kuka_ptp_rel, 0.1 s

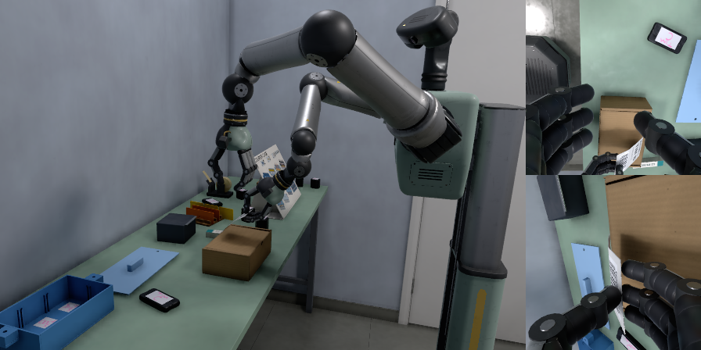R joints 106 0 -122 108 -70 -36 23, 574 2 184, 70 -3 -71, -71 3 -70, 0, tips 0 -2 142, 23 16 147, 0 12 146, -23 17 147. L joints 135 41 -126 104 -75 27 -34, 538 263 349, 7 -1 -100, 100 -3 7, 36, tips 0 28 145, 23 -26 147, 0 -26 147, -23 -26 147. Torso joints 786. Base. Camera 177 1245 616, 26 -94 -23, -96 -28 3

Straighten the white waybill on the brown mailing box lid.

L: GRIP(35.4)
